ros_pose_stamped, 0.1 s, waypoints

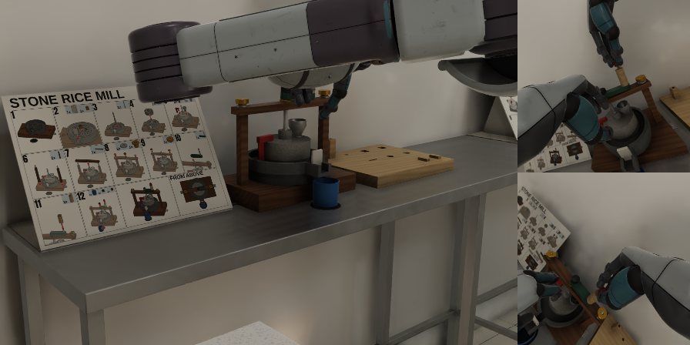R 736 -85 316, 4 9 -100, 92 39 7, 5, tips 21 44 153, 34 69 154, 8 71 154. L 640 -1 222, 43 -3 -90, -90 -14 -42, 40, tips 22 -28 153, 34 -89 155, 9 -88 154. Base. Camera -373 957 419, 76 -60 -25, -62 -78 0
right_pose: {position: {x: 0.7360, y: -0.0852, z: 0.3164}, orientation: {x: -0.550, y: -0.834, z: -0.047, w: 0.008}}
right_gripper: {position: 0.0053}
right_thumb: {thumb_x: 0.0207, thumb_y: 0.0442, thumb_z: 0.1531}
right_index: {index_x: 0.0335, index_y: 0.0693, index_z: 0.1543}
right_middle: {middle_x: 0.0078, middle_y: 0.0706, middle_z: 0.1536}
left_pose: {position: {x: 0.6397, y: -0.0007, z: 0.2218}, orientation: {x: -0.733, y: 0.643, z: -0.176, w: 0.132}}
left_gripper: {position: 0.0404}
left_thumb: {thumb_x: 0.0216, thumb_y: -0.0276, thumb_z: 0.1529}
left_index: {index_x: 0.0337, index_y: -0.0886, index_z: 0.1547}
left_middle: {middle_x: 0.0092, middle_y: -0.0883, middle_z: 0.1543}
base: {forward: 0.0000, left: 0.0000, turn_left: 0.000}

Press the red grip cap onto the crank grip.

right_pose: {position: {x: 0.7360, y: -0.0852, z: 0.3132}, orientation: {x: -0.553, y: -0.832, z: -0.043, w: 0.008}}
right_gripper: {position: 0.0000}
right_thumb: {thumb_x: 0.0236, thumb_y: 0.0673, thumb_z: 0.1451}
right_index: {index_x: 0.0307, index_y: 0.0562, index_z: 0.1495}
right_middle: {middle_x: 0.0077, middle_y: 0.0615, middle_z: 0.1496}
left_pose: {position: {x: 0.6398, y: -0.0002, z: 0.2218}, orientation: {x: -0.733, y: 0.643, z: -0.176, w: 0.132}}
left_gripper: {position: 0.0403}
left_thumb: {thumb_x: 0.0213, thumb_y: -0.0268, thumb_z: 0.1530}
left_index: {index_x: 0.0343, index_y: -0.0894, index_z: 0.1547}
left_middle: {middle_x: 0.0092, middle_y: -0.0876, middle_z: 0.1543}
base: {forward: 0.0001, left: 0.0005, turn_left: -0.001}
